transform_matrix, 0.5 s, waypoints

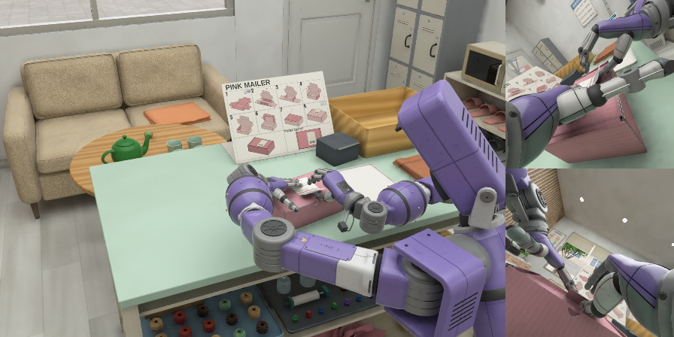R 626 43 921, 86 7 -50, 50 4 87, 21, tips 16 26 124, 20 63 125, 4 62 125, -12 63 122. L 668 136 857, 9 -23 -97, -30 92 -24, 96, tips 122 -1 31, 27 -143 98, 4 -155 101, -16 -145 98. Base. Camera -353 847 1679, 75 -45 -48, -52 -85 -1
right matrix: -0.077 0.497 0.865 0.626 0.997 0.038 0.067 0.043 0.001 0.867 -0.498 0.921; gripper: 0.021; thumb: 0.016 0.026 0.124; index: 0.020 0.063 0.125; middle: 0.004 0.062 0.125; ring: -0.012 0.063 0.122
left matrix: -0.950 -0.299 0.085 0.668 -0.311 0.923 -0.228 0.136 -0.010 -0.243 -0.970 0.857; gripper: 0.096; thumb: 0.122 -0.001 0.031; index: 0.027 -0.143 0.098; middle: 0.004 -0.155 0.101; ring: -0.016 -0.145 0.098
base: 0.000 0.000 0.000

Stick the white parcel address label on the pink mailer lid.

right matrix: -0.050 0.498 0.866 0.615 0.999 0.024 0.044 0.043 0.001 0.867 -0.499 0.926; gripper: 0.019; thumb: 0.014 0.029 0.124
left matrix: -0.952 -0.300 0.065 0.667 -0.307 0.931 -0.195 0.136 -0.002 -0.206 -0.979 0.851; index: 0.026 -0.139 0.101; middle: 0.005 -0.162 0.091; ring: -0.018 -0.147 0.093
